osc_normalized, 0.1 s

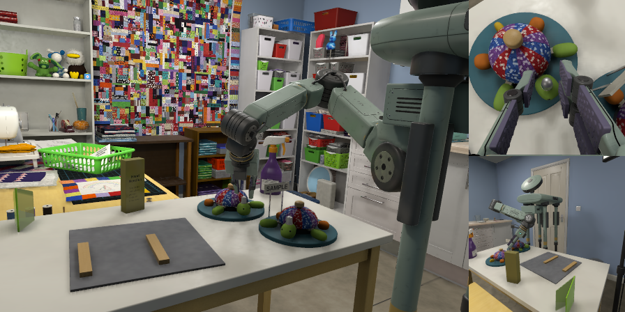R 597 177 90, 48 -40 -78, -64 -77 0, 30. Base. Camera -240 722 365, 84 -51 -18, -51 -86 5

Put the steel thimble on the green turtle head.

[-0.012, 0.010, 0.074, 0.000, 0.000, 0.000, 0.50, 0.000, 0.000, 0.000]
